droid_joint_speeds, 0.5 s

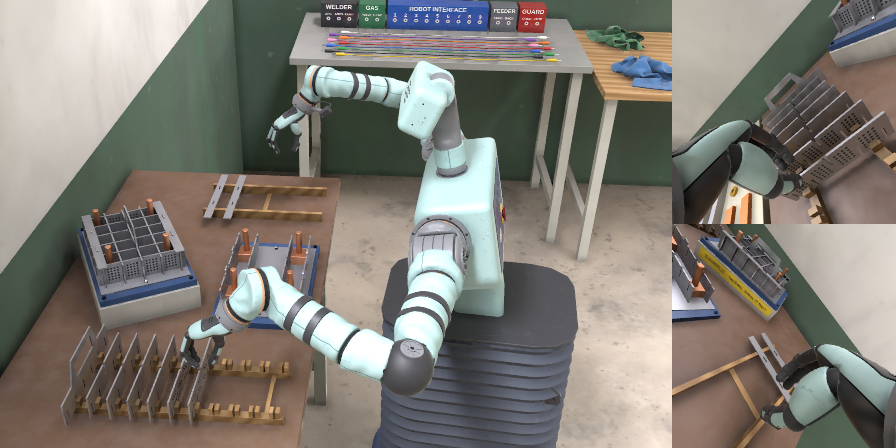R joints 55 86 -21 111 112 -86 42, 519 -311 171, 0 0 -100, 92 40 0, 31, tips 13 17 104, 18 61 105, 3 61 105. L joints -1 87 23 115 88 -80 64, 478 470 115, 9 1 -100, -96 -25 -9, 14, tips 12 -26 105, 17 -52 106, 4 -53 106. Torso joints 179. Base. Camera 17 1536 1105, 17 -84 -52, -98 -20 0

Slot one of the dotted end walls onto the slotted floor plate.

[0.00, 0.00, 0.00, 0.00, 0.00, 0.00, 0.00, 0.61, 0.000, 0.000, 0.000, 0.000, 0.000, 0.000, 0.000, 0.000, 0.000, 0.18, -0.02, -0.32, -0.03, -0.14, 0.18, -0.10, 0.83, 0.000, 0.000, 0.000, 0.000, 0.000, 0.000, 0.000, 0.000, 0.000, 0.000, 0.000, 0.000, 0.002]
